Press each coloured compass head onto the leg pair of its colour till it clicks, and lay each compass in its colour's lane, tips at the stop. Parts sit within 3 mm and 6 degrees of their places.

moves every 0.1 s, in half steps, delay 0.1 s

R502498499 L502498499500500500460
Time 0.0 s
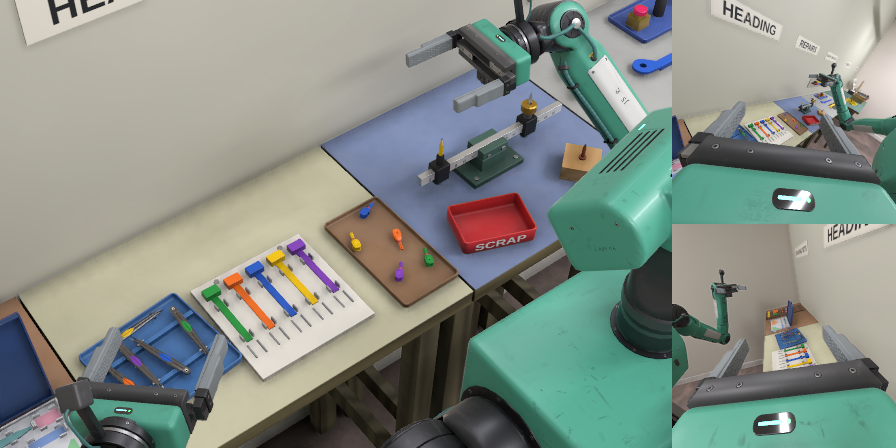C547 R532735533414506449450504586110e637797526 L455727415520507598597485481110e470808332

R504498500 L501504506497500499460
R507498500 L501514521493498500460
R511500503 L500528542485496498460
R515500505 L496544563476496495460
R520498509 L491558580469494495477
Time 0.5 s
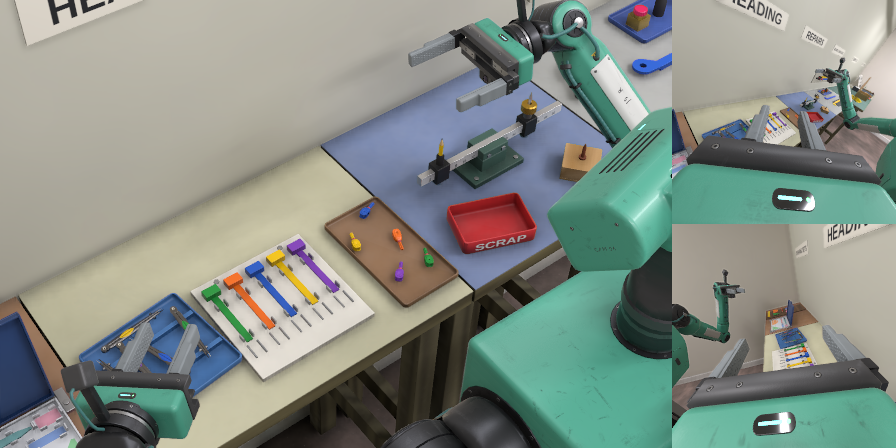C547 R533735533414506449450504586110e638797526 L454732423518515597597481485032e469806331

R524498509 L490566585466490494500
R527498510 L491568587465488495500
R529498510 L491568587465488495500
R530498512 L492562577467488496500
R529498513 L495556566470488497500
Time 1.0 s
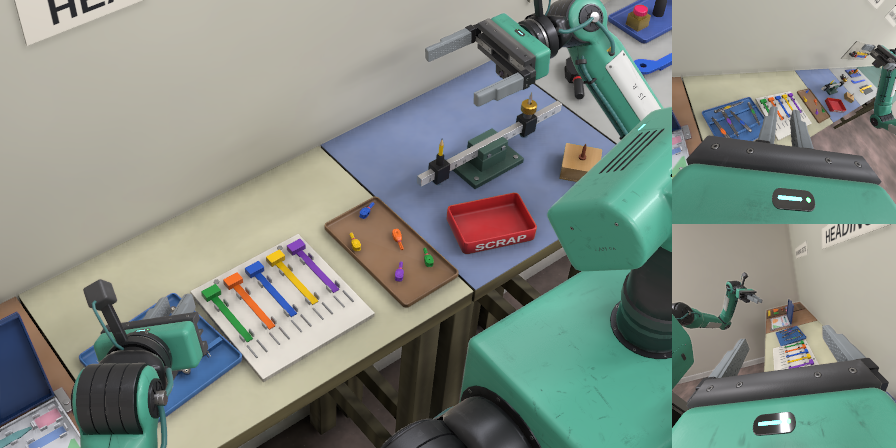C547 R540735537414506450450504586110e642796526 L451751447512544589597474500020e455787325

R528498511 L495552559473488498500
R527498510 L492548549476488498500e448420533
R523500507 L490542541478488499500e463494564
R523498507 L492540542478488499500e473540588
R525498511 L494548548474486499500e476550608
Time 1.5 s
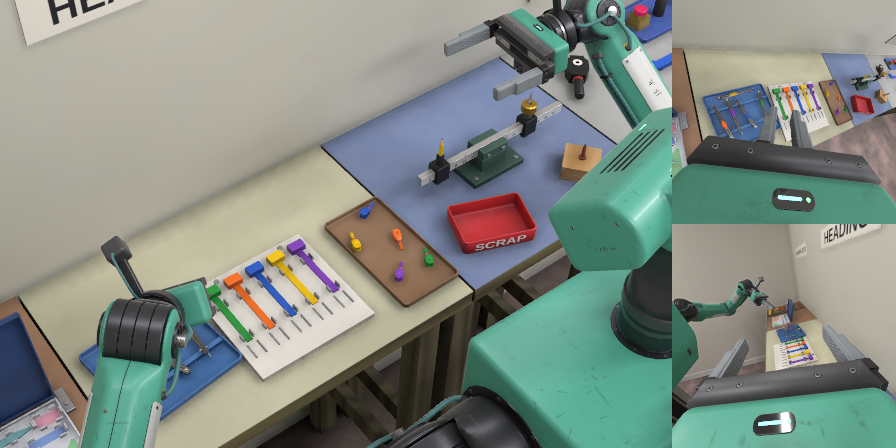C547 R546736539414506449450504586110e647796525 L449764460505563578595474516020e440766332

R532498514 L494558552470482501500e478538611
R534500515 L493564555469480502500e482532611
R533498513 L493562551469480502500e490526608
R529498510 L494562541467480503500
R527496510 L494564534468478505500
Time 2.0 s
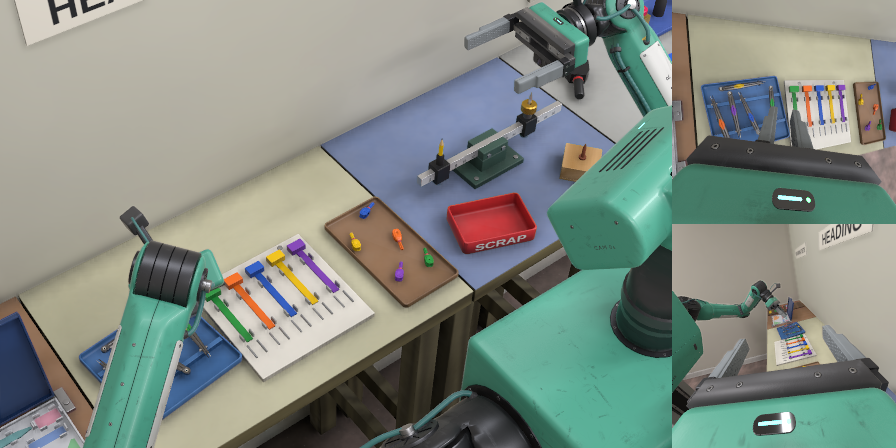C547 R554736544414506450450504586110e652795524 L447782476492584554590483540020e435776361

R523498507 L495564526471478506500
R519498505 L495564519473478505500
R514498503 L497552511480484505500
R508498502 L498538504489490504500
L499520498495494503500
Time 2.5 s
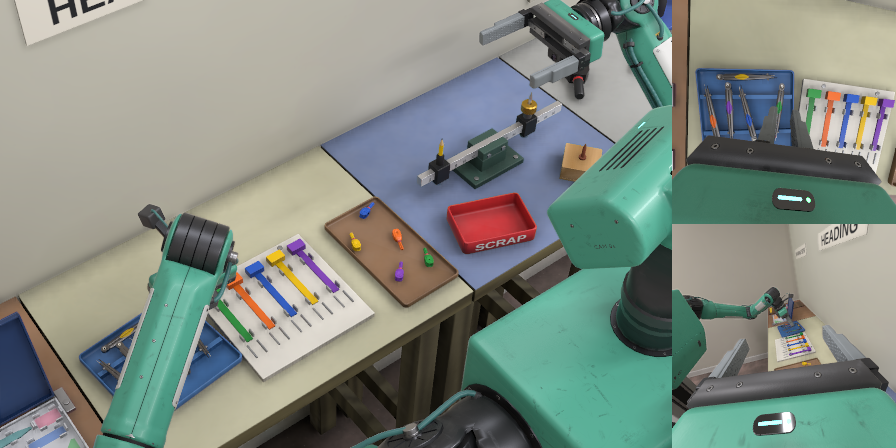C547 R560735546414506449450504586110e655794524 L445799482480593530582499558020e437781380

hold
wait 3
R501498497
R501496495 L501496497
hold
R501498497
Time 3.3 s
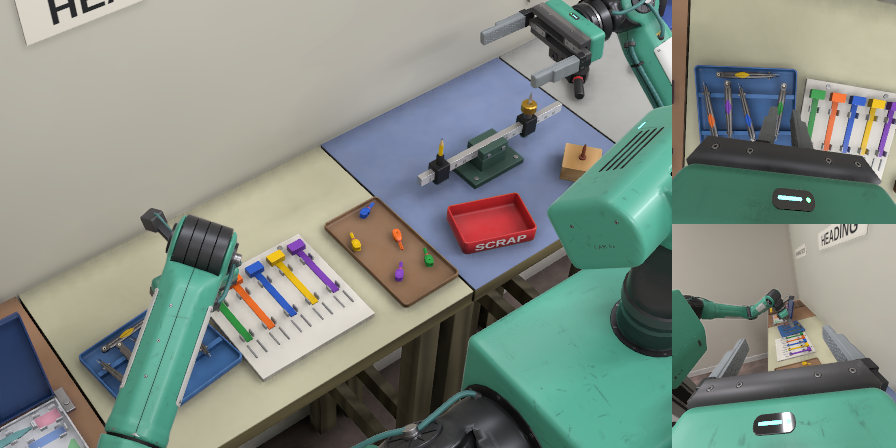C547 R560735546414506449450504586110e655794524 L445801482479594528581500559020e437782382

L501498497
hold
L499502498
L498512497
L495524496499498498500
L495532496
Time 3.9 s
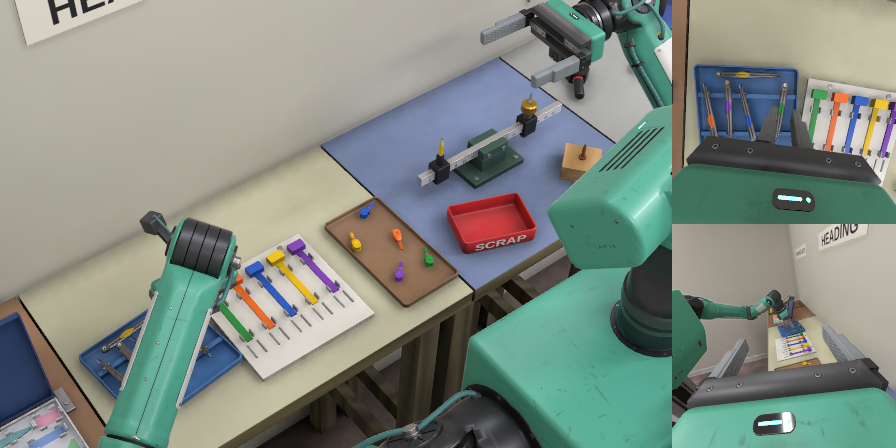C547 R560735546414506449450504586110e655794524 L445802481479594528581500559020e437782381

L498534497
L501528497
L501520497
hold
hold
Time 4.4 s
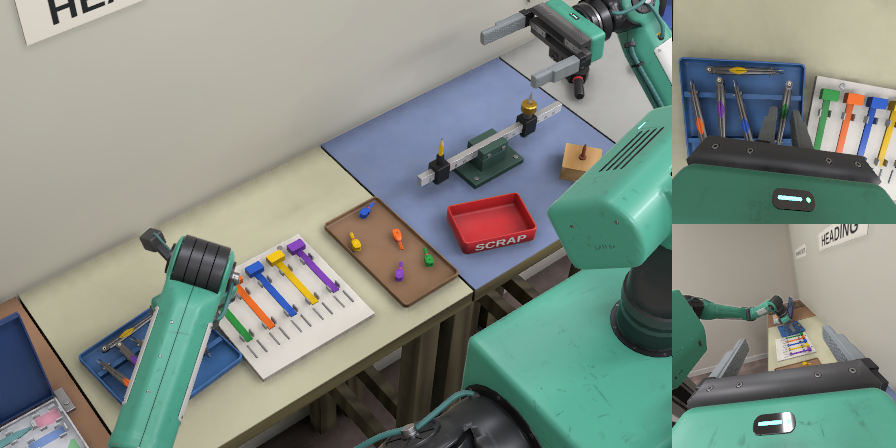C547 R560735546414506449450504586110e655794524 L444810481479594528580500560020e439785378

L502498499500500500480
hold
hold
hold
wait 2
L501488497
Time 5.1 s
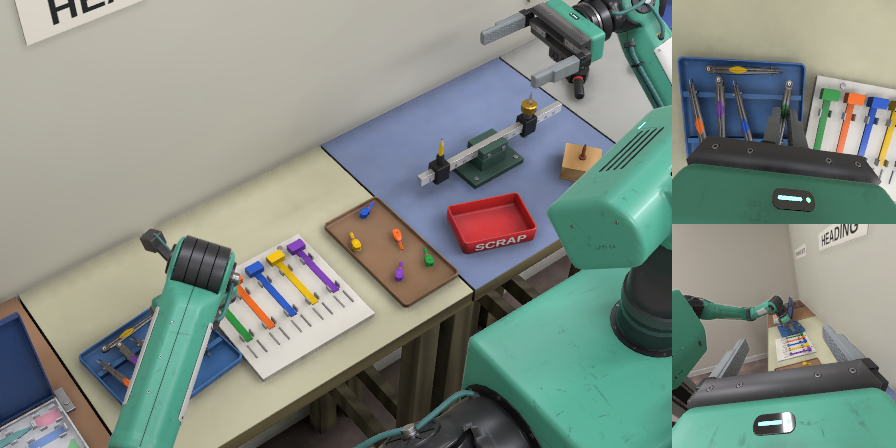C547 R560735546414506449450504586110e655794524 L444810481479594528580500560011e439785378

L501476497498506501500
L504472500489528504500
L512476500479554508500
L517482501473574509500
L519486500471586506500
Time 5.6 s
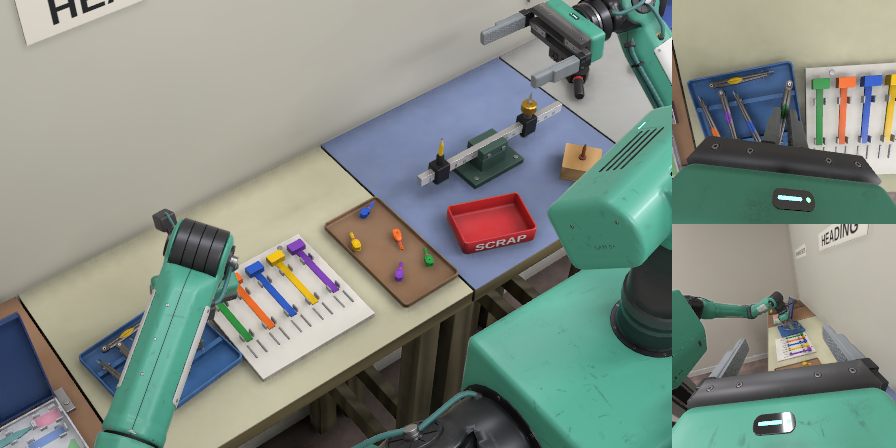C547 R560735546414506449450504586110e655794524 L446805481483596522594509534011e437781382

L519490500472590503500
L519492500473592502500
L519494500476594498500e491466531
L520496502478594494500e490460529
L520496502482594492500e491462528
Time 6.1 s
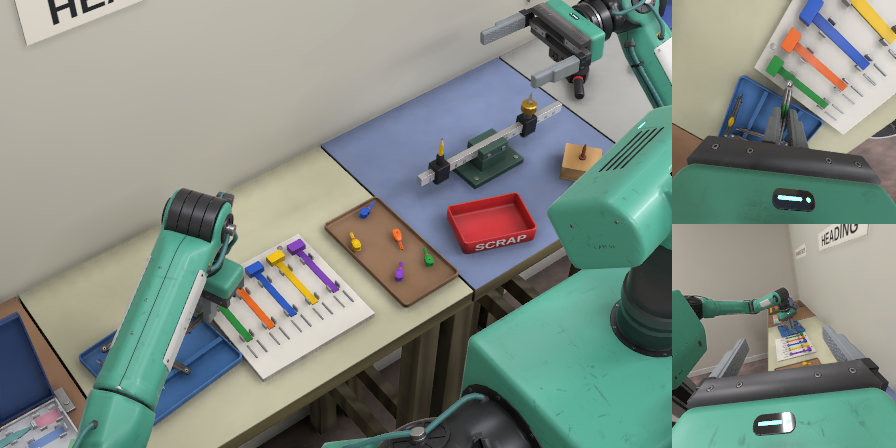C547 R560735546414506449450504586110e655794524 L451803482495600507585508448011e433772390

L519496500484596489500e491458528
L519498500485594486500e495464531
L519498500487594482500e497464530
L519500500489594478500e500472531
L519500500491592477500e502472534
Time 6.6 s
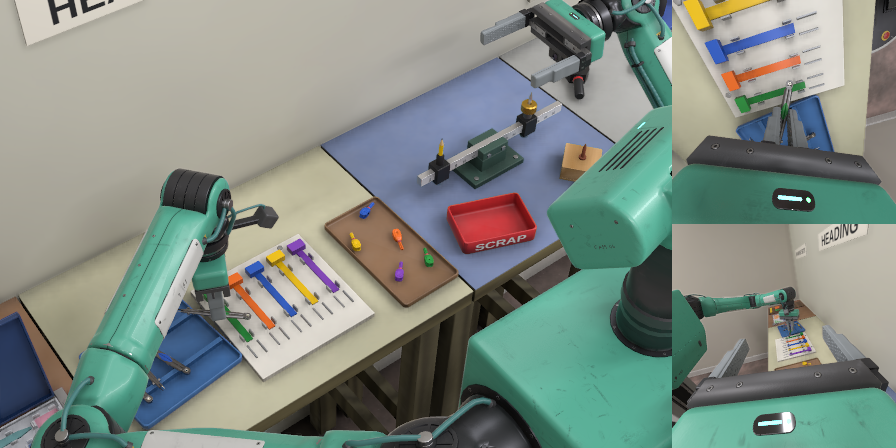C547 R560735546414506449450504586110e655794524 L456803483506600492520491402011e431761397

L519504500494592474500e503476533
L517504501497590472500e504476530
L516506500499580470500e505480527
L514506501501568474500e507492528
L511508498501548483500
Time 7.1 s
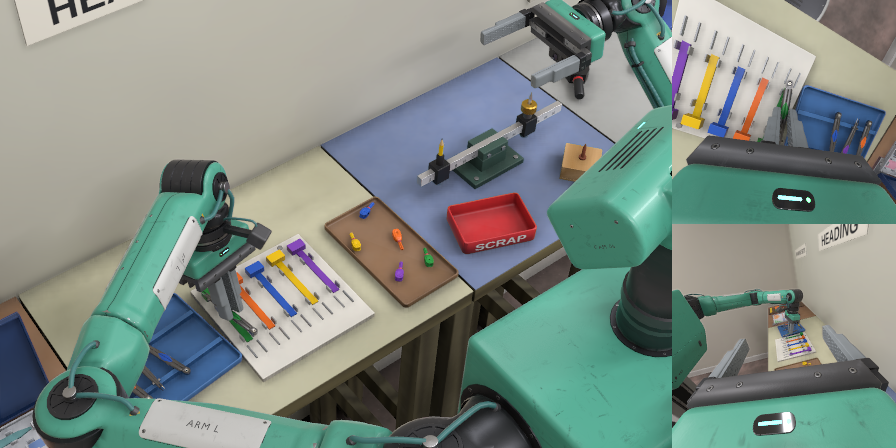C547 R560735546414506449450504586110e655794524 L461804483519595476433495426011e432754405

L506508499501528490500
L503506498501512495500
L501502497501504497500
hold
hold
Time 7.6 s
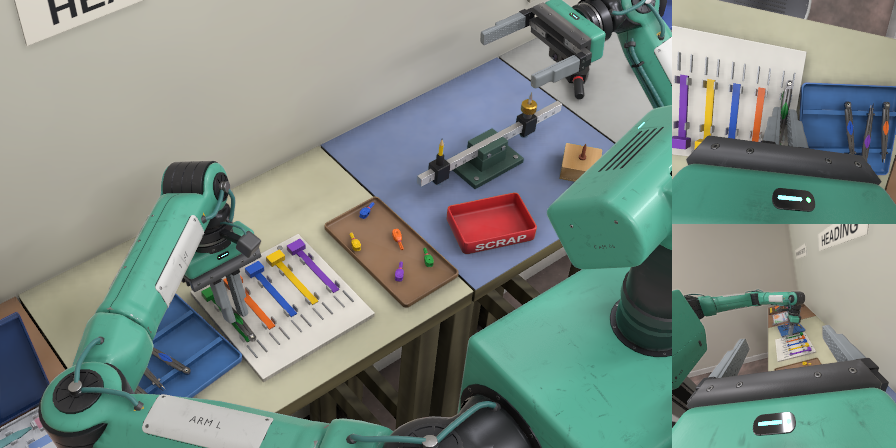C547 R560735546414506449450504586110e655794524 L462806483521594473420501440011e433755407

L500508500500498500500
L500516500497496499500
L502518499
L502514499500498500512
L499508498
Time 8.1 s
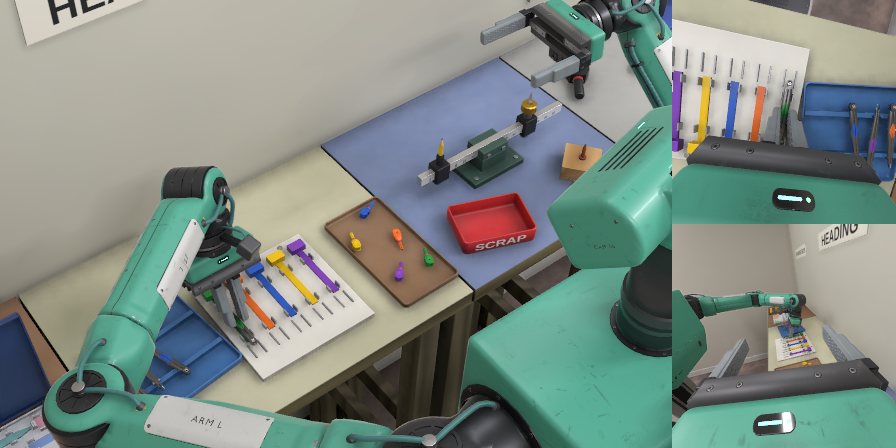C547 R560735546414506449450504586110e655794524 L462809484522593472421500439011e433756408

hold
L501498497
hold
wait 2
L502484499
L504472500498492504500
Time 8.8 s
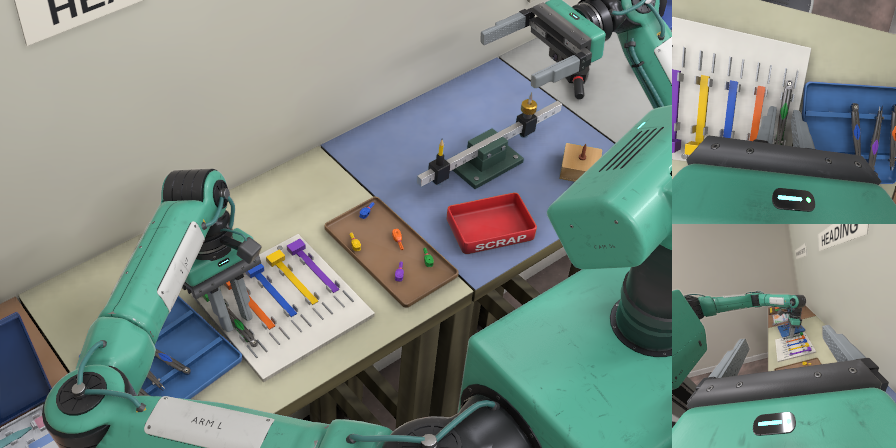C547 R560735546414506449450504586110e655794524 L462810484522593472421500438023e433757407

L520472507493466516500
L540478513489438528500e506472529
L551484519485422534500e508462537
L552488520486414536500e513472541
L553492519486412536500e518484545
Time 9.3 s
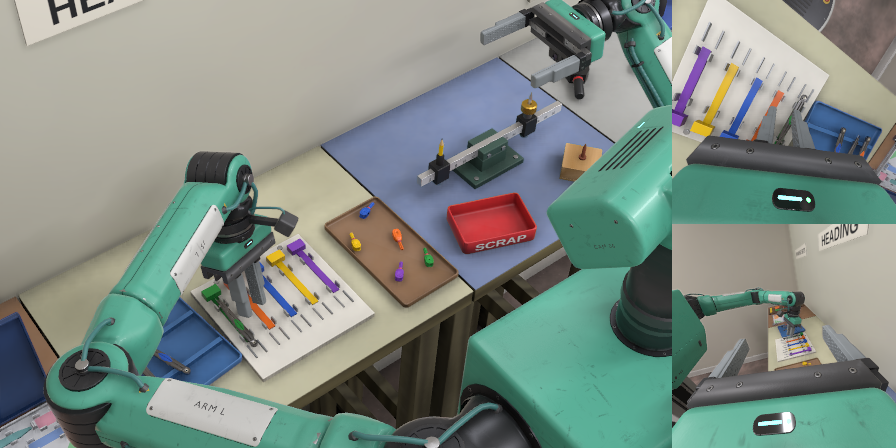C547 R560735546414506449450504586110e655794524 L468805486517595473447486417023e434750413

L552492518489412537500
L552494518492412537500
L553494519494412536500
L553496519496410537500
L552496520498410536500
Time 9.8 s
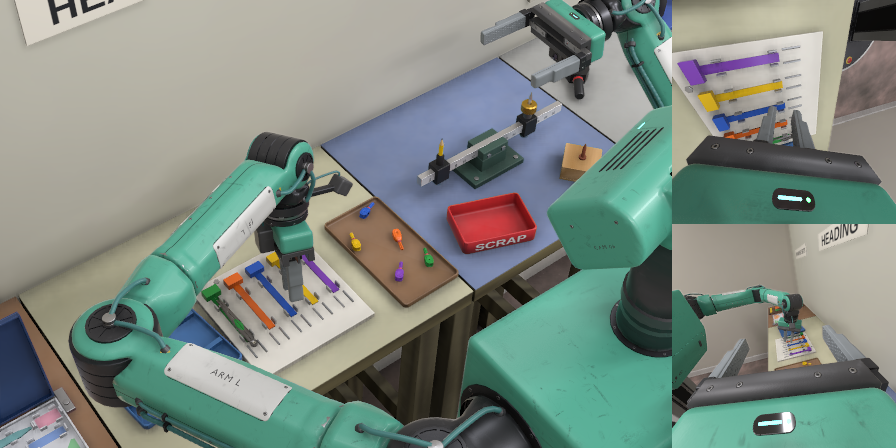C547 R560735546414506449450504586110e655794524 L484803493506596472541472413023e440747425

L552496520500410535500
L552496518501410537500
L552496518504412537500
L553498519505412536500e540470551
L553498519510410536500e542454552
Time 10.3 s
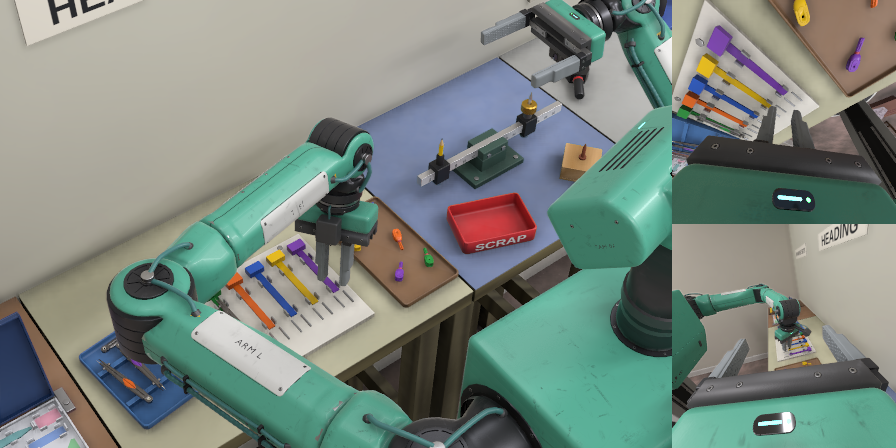C547 R560735546414506449450504586110e655794524 L499802499495596473597498477023e449744438

L551498519511412538500
L551498519513412537500
L551498519514410536500
L552500518517410536500
L553500519519412535500
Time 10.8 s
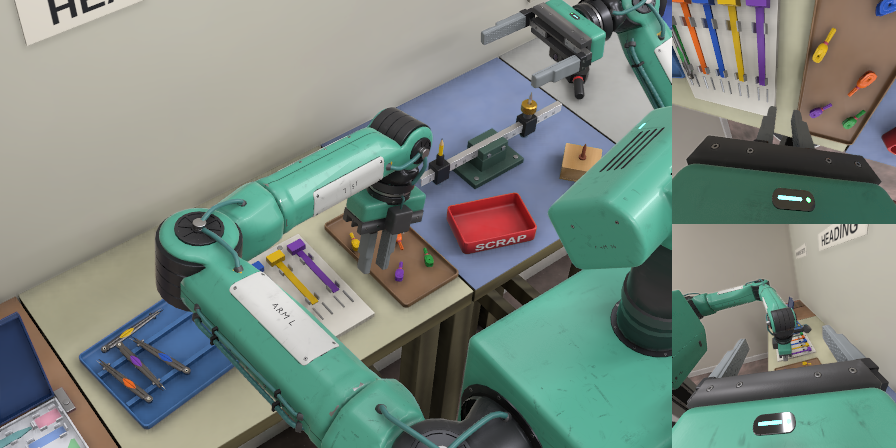C547 R560735546414506449450504586110e655795524 L512802504485595474582527551023e461736451

L553500519520414534500
L551502519521414536500
L551502519524414537500e565484538
L552502518526414536500e571466537
L550504517527418533500e572470534
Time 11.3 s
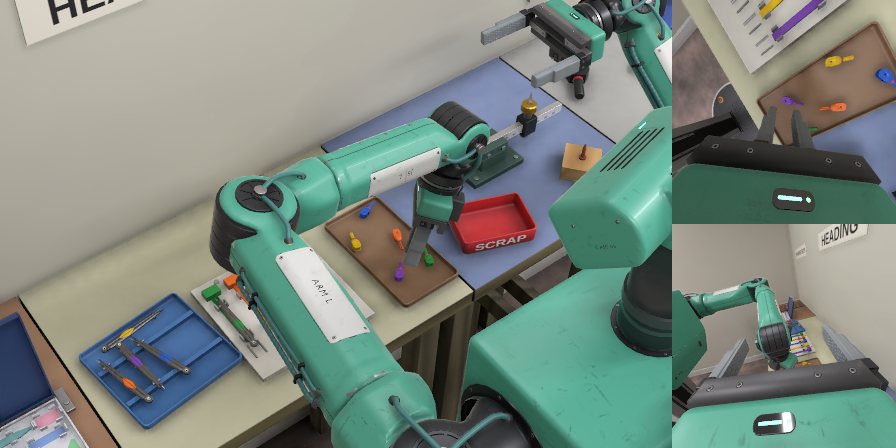C547 R560735546414506449450504586110e655795524 L528803511473593474497526597023e477733462

L547506516525430530500e571476530
L538508505516456519500e588414522
L515506502511474510500e599370511
L499500503509480507500e580402501
L500498500505488504500e547458500
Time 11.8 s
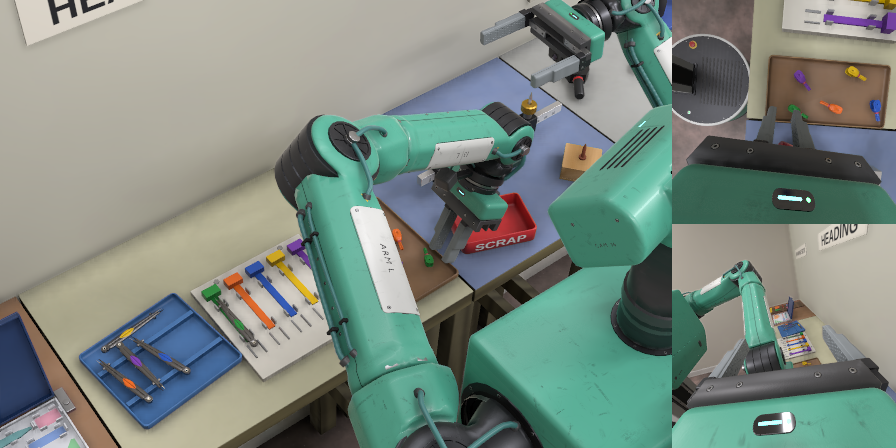C547 R560735546414506449450504586110e655794524 L539805515466591474444502583023e500713469

L500500500
L499500498
hold
hold
hold
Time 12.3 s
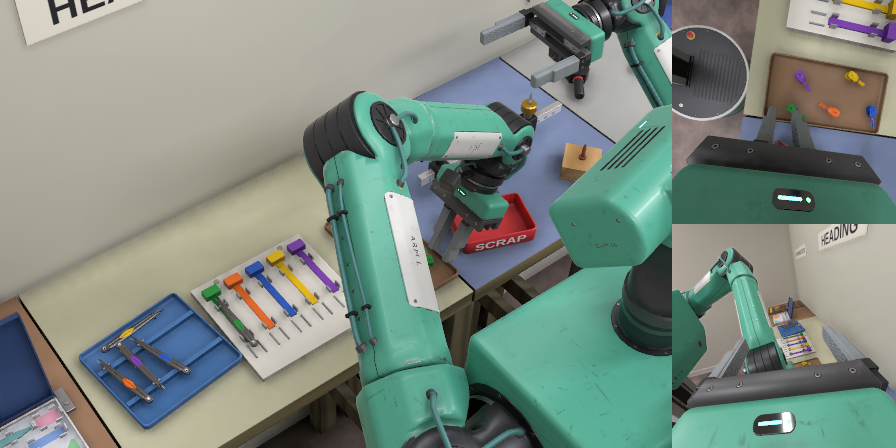C547 R560735546414506449450504586110e655794524 L539805515466590475440500580023e506708469

L488502491502514499500e482504497
L476506487502526499500e462512495
L477508486502526499500e463518496
L485510490500518500500e476520498
L494514494500510500500e485526502
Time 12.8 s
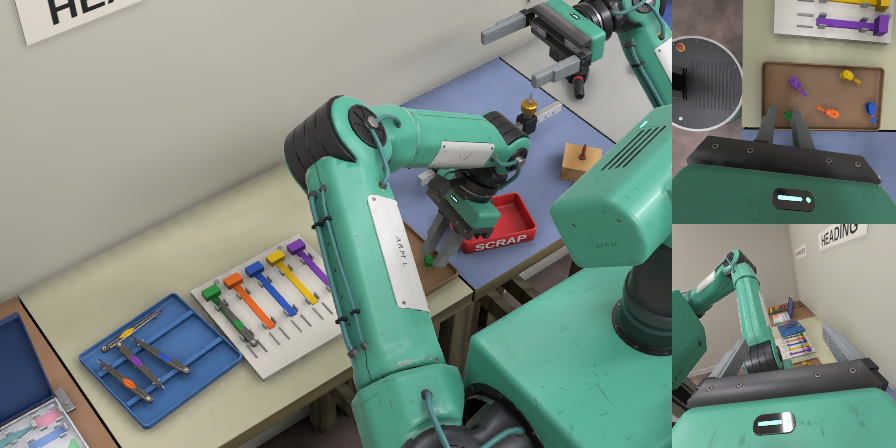C547 R560735546414506449450504586110e655794524 L536806514463591480450499586023e499709467

L499514498e489528504
L495508496
L491502493
L489502490
L487500489
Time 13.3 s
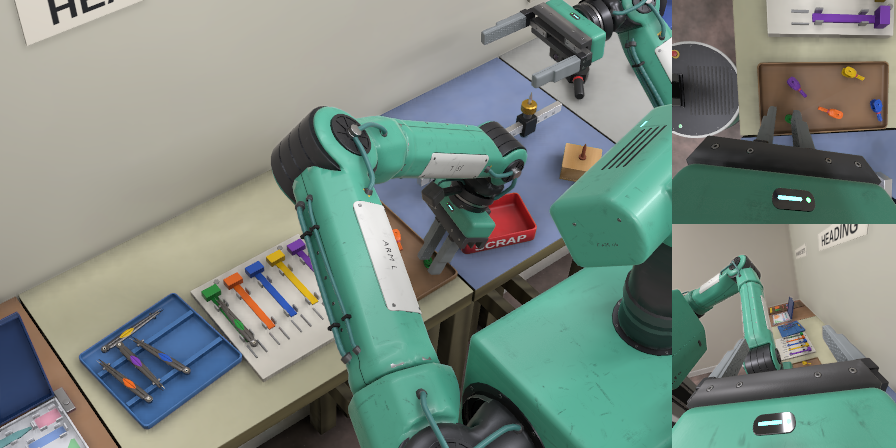C547 R560735546414506449450504586110e655794524 L534809513462591482456499590023e496713467

hold
L494500494
hold
hold
L501492497
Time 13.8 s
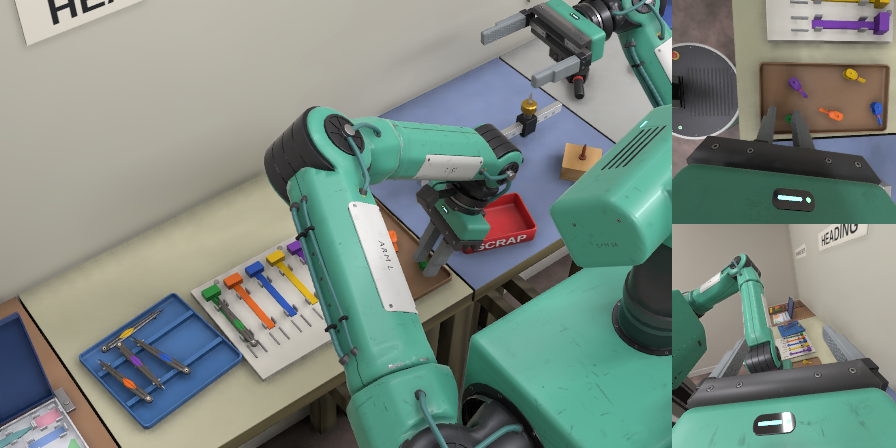C547 R560735546414506449450504586110e655794524 L532809512462591482456499590023e494712467

L499482498499502498495
L499480498493522492500
L499484498486546488500
L499490498482568485500
L500494500480582482500
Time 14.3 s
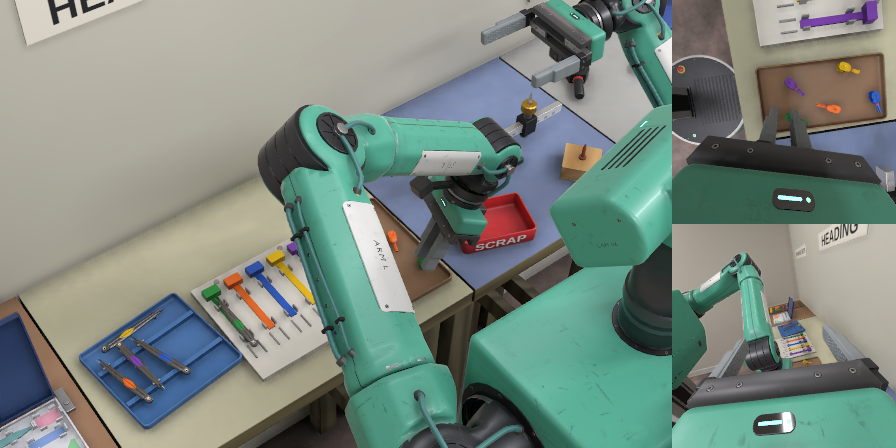C547 R560735546414506449450504586110e655794524 L532806512464592484472506596018e492711466

L499496503477590481500
L499494503478592483500
L498496501480594486500
L500496500481594488500
L500496500480594491500
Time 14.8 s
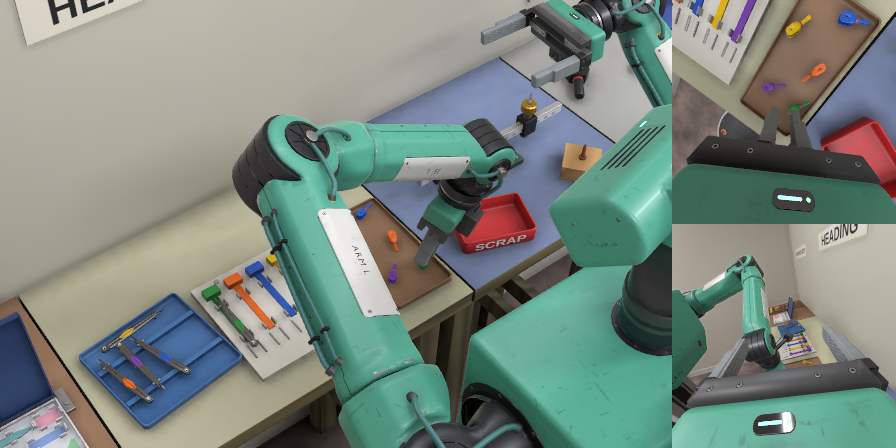C547 R560735546414506449450504586110e655794524 L532805513469595494554523581018e485712463

L499496503482594492500
L499498503484594493500
L500498500485596495500e482500490
L500498500487596498500
L498496501487596501500
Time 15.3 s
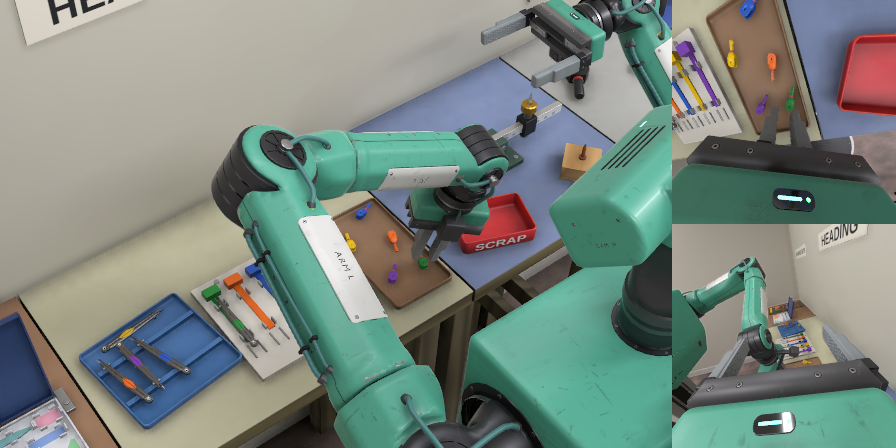C547 R560735546414506449450504586110e655794524 L532805514474597504597526503018e479713460

L499496503488596503500
L499498503489596504500
L498498501490596506500
L500498500491596508500e488494491
L499498503494596510500
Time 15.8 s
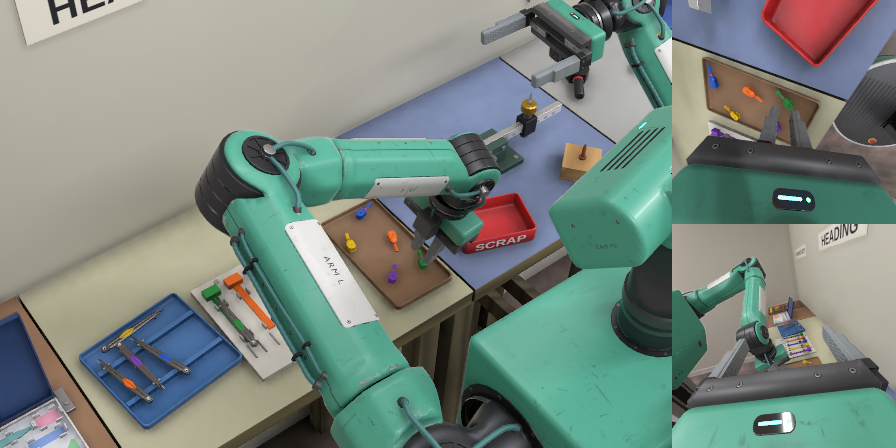C547 R560735546414506449450504586110e655794524 L532805515479597515559524423018e474713457

L499498503495596512500
L498500501495594515500
L500500500497594518500
L501498502498594520500e496486493
L499498503499594522500
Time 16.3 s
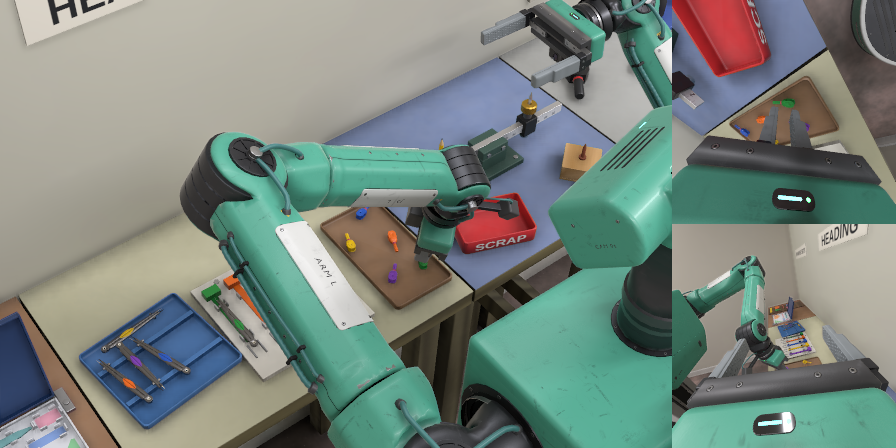C547 R560735546414506449450504586110e655794524 L532805516485595527471522407018e471711455

L498498501500592523500
L500500500500588523500
L498500501502576522500
L498500501502560520500e502486496
L500500500501542513500
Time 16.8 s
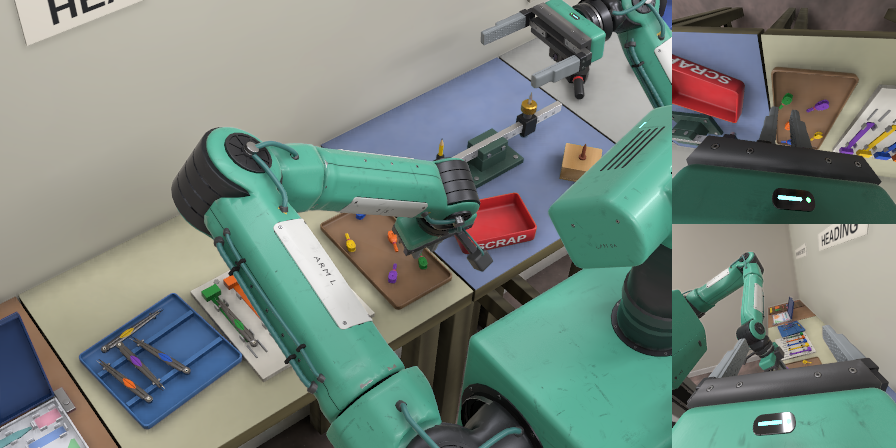C547 R560735546414506449450504586110e655794524 L532805517491593537409507460018e470707453

L501500497500526507500
hold
L499498498501502502500
hold
R501498497
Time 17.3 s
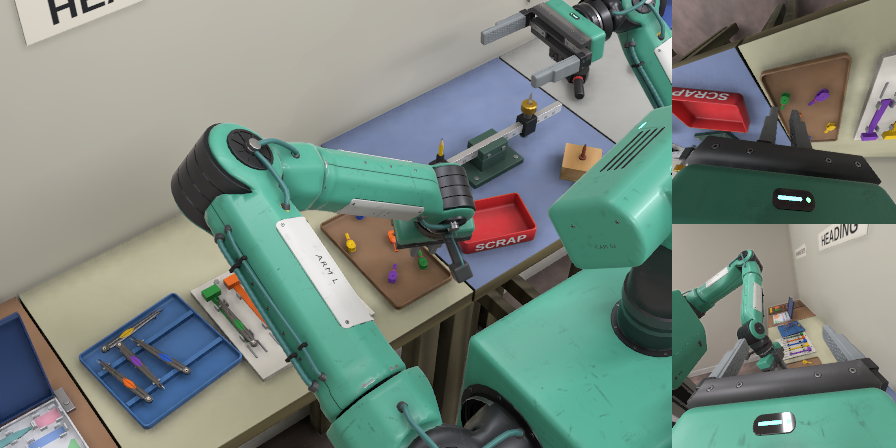C547 R560735546414506449450504586110e655794524 L532805517493592539402500482018e470705452

L501500497
L501512497502504499500
L500522500502508499500
L499524498
L499520498
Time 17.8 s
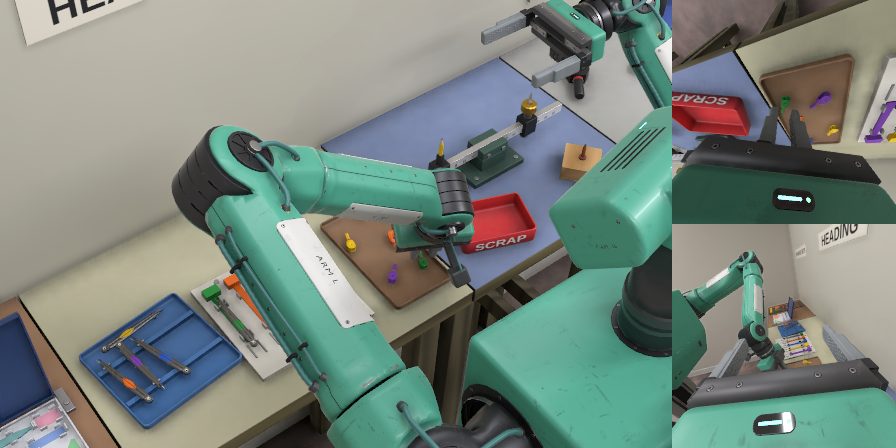C547 R560735546414506449450504586110e655794524 L532808518494592540401500484018e470707453

L501510497
L501502497
hold
L501498497500500500482
hold
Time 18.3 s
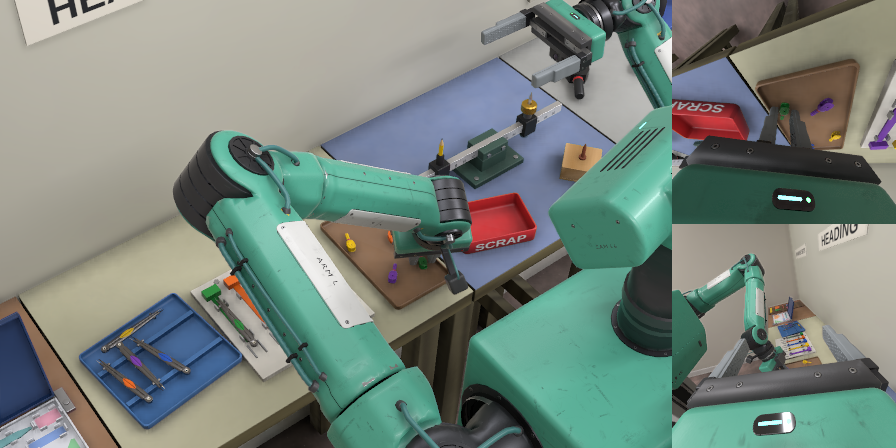C547 R560735546414506449450504586110e655794524 L532811518494592540401500485018e470709453

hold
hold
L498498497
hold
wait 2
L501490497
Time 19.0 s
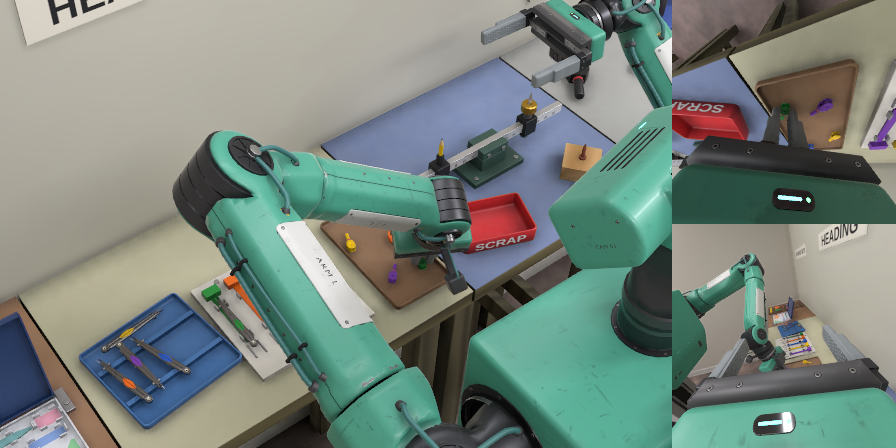C547 R560735546414506449450504586110e655794524 L532811518494592540401500485011e470709453

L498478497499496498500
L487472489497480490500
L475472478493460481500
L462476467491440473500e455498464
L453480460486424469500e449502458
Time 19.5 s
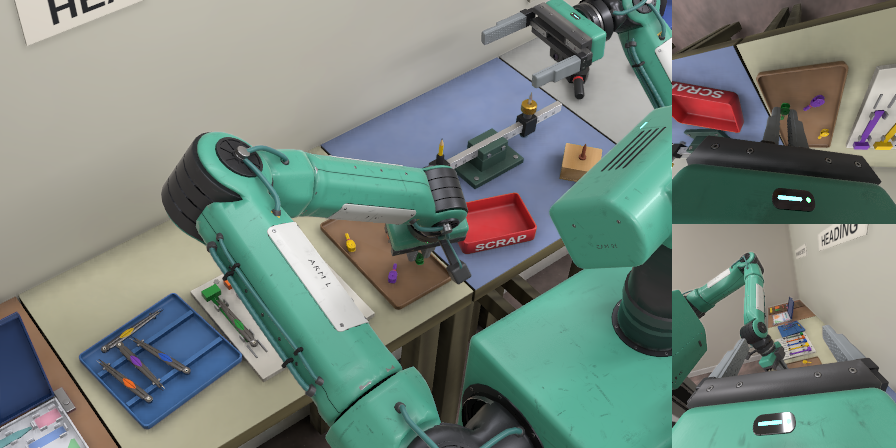C547 R560735546414506449450504586110e655794524 L529806516495593536405507470012e466708450

L451486457483416468500e448510456
L450490455482412469500e449512454
L447492455481412472500e454510453
L447494455481412476500e460508456
L450496455479410480500e467506459
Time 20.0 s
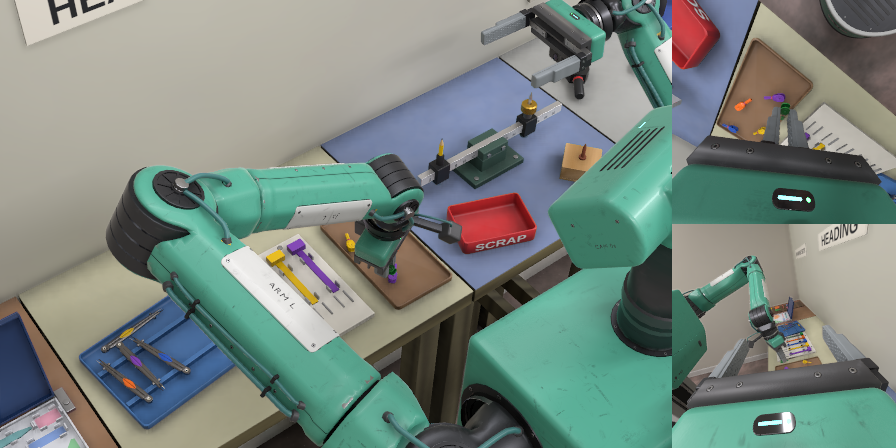C547 R560735546414506449450504586110e655794524 L515802504502598520460519410011e452709437

L450496455475410482500e469504460
L450496455475410485500e472502461
L447496455475408489500e475500461
L448498456473408493500e479498464
L450500455472410496500e484496470
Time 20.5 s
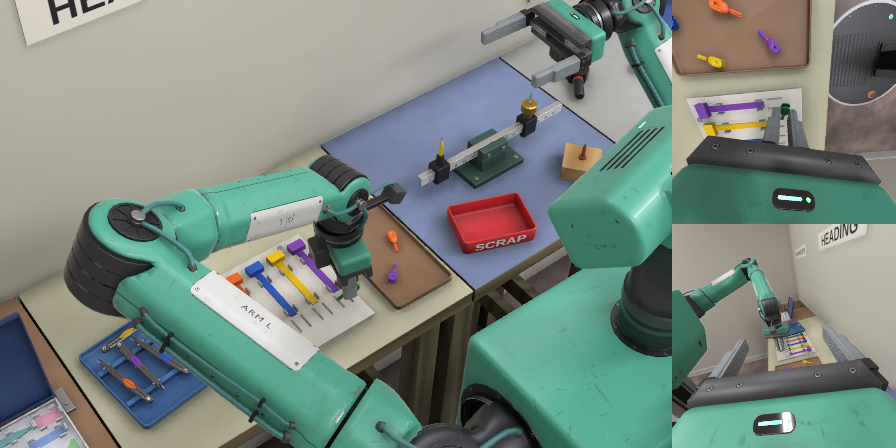C547 R560735546414506449450504586110e655794524 L501802492509600502546498411011e443709425

L450500455471410499500e484496470
L450500455469410502500e485496471
L448502456468410505500e490492476
L448504456467412508500e490498476
L451504457465414512500e483518475
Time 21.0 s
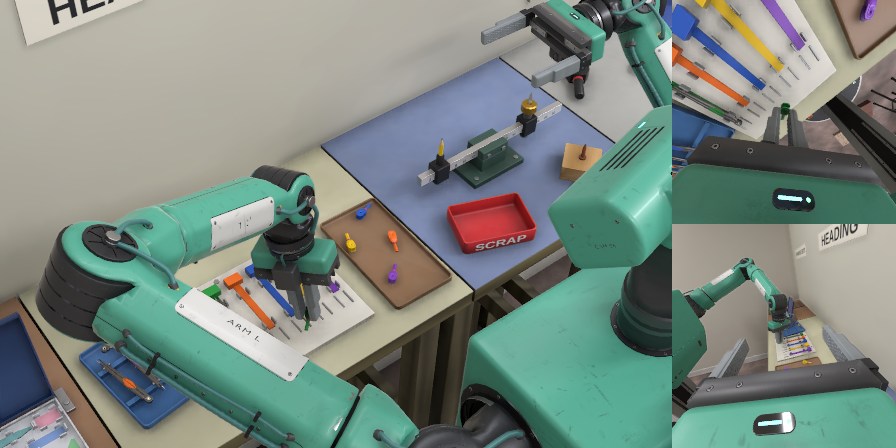C547 R560735546414506449450504586110e655794524 L487802481517597484596481481011e439707416

L452506459466418513500e479532473
L460510463470430513500e482530478
L468512470475446513500e489518486
L479510480482464509500e494512494
L488510488491480505500e496518500
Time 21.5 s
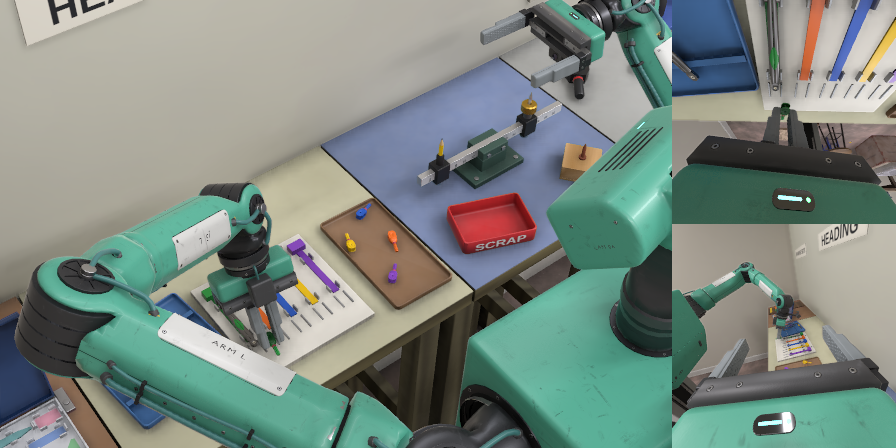C547 R560735546414506449450504586110e655794524 L475805471523593470585496553011e435712409

L494506494497492502500e497510499
Le499506503
hold
hold
hold
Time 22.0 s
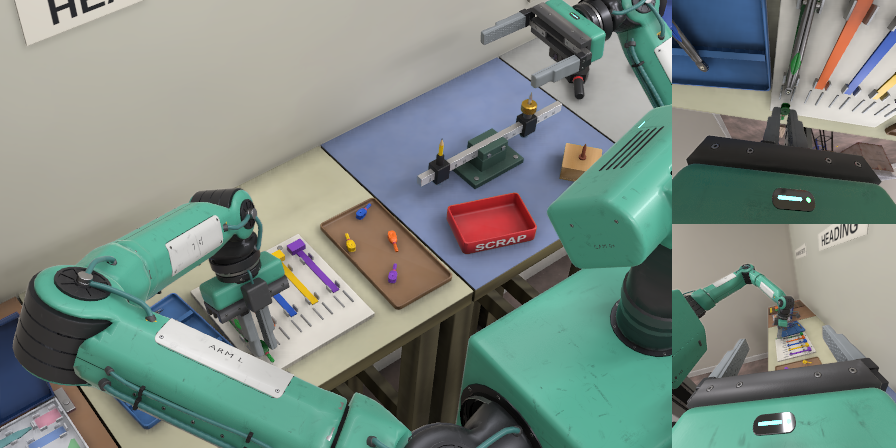C547 R560735546414506449450504586110e655794524 L474806469524592468580500561011e434714408

hold
L502508499501498502500
L502518499503496501500
L499518498503496501500
L496510500
L496502505
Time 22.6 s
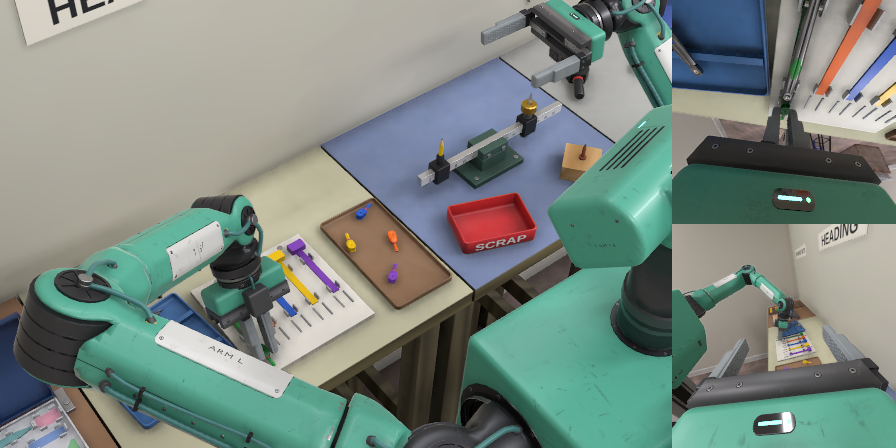C547 R560735546414506449450504586110e655794524 L474810469524592470578500562011e434715408

L493500509
L491500512
L489500516
L484500521
L480500526
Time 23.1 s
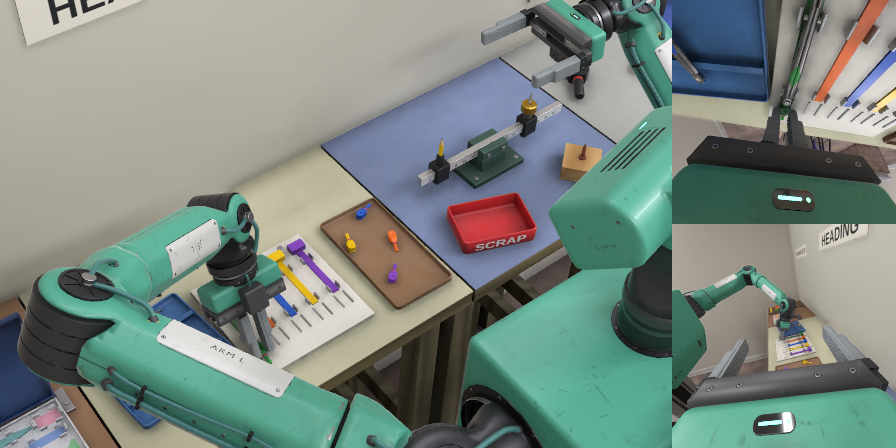C547 R560735545414506449450503586110e655794524 L472810471525591468578500562011e434717410

L487500517
L489500513
hold
hold
hold
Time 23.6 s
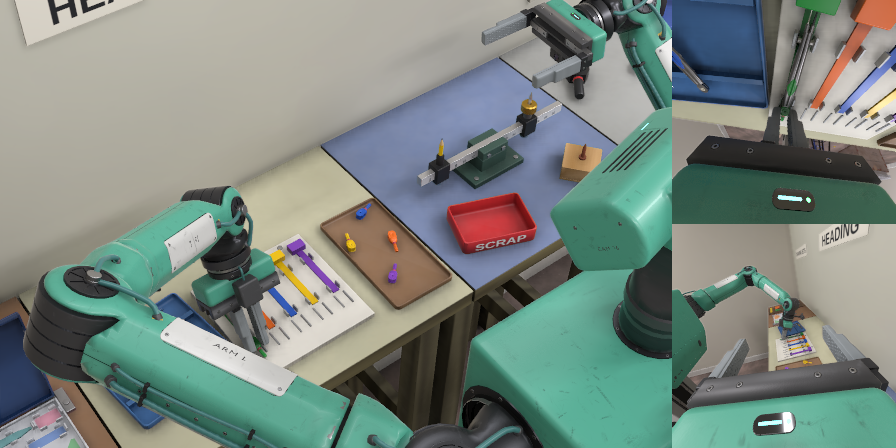C547 R560735546414506449450503586110e655794524 L470810474525591468578500562011e435718412

L488500514
L485500518
hold
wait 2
L492500510
L498500501
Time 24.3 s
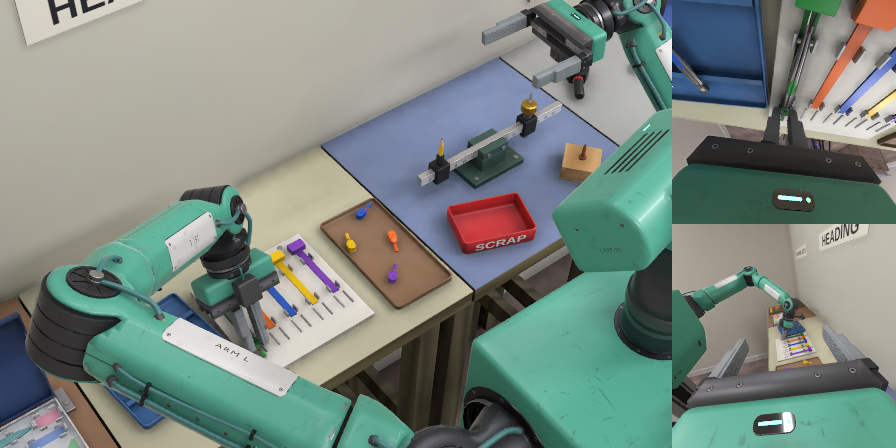C547 R560735545414506449450503586110e655794524 L470810474526591467578500562011e435718413

L504500495
L507500491
L507500491
hold
hold
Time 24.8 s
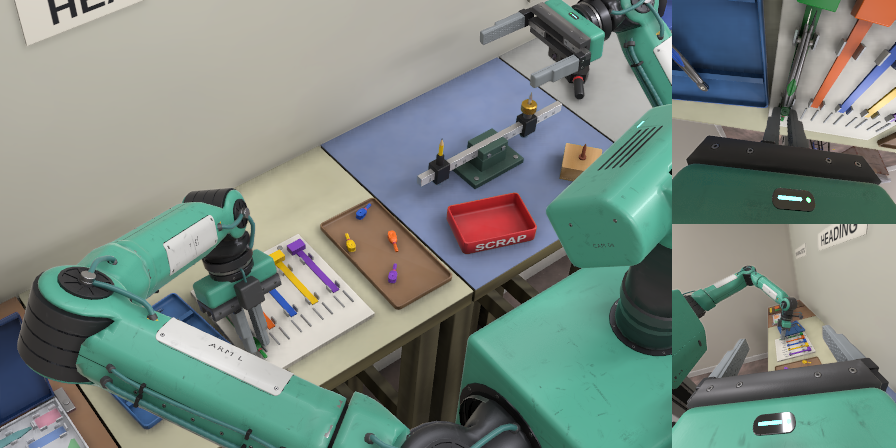C547 R560735546414506450450504586110e655794524 L470810473524592470578500562011e434717410

hold
L500500500
L498500501
L498500504
L498500504500500500511
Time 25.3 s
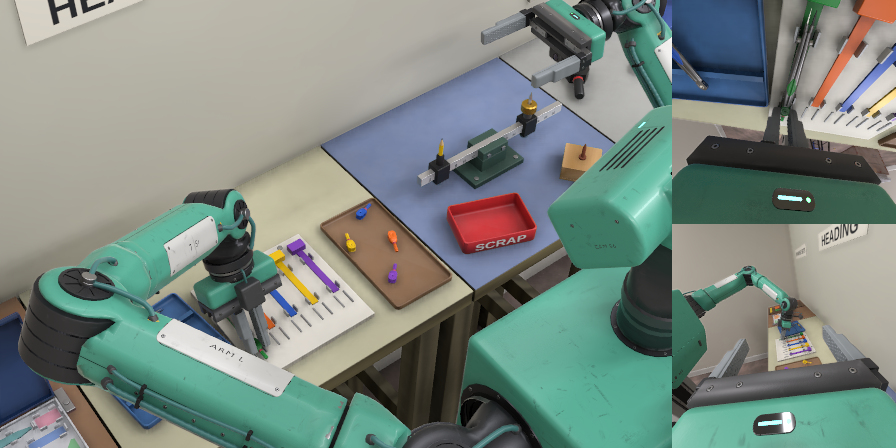C547 R560735546414506449450504586110e655794524 L471810473524592470578500562011e434717410

hold
hold
hold
hold
hold
L499486498
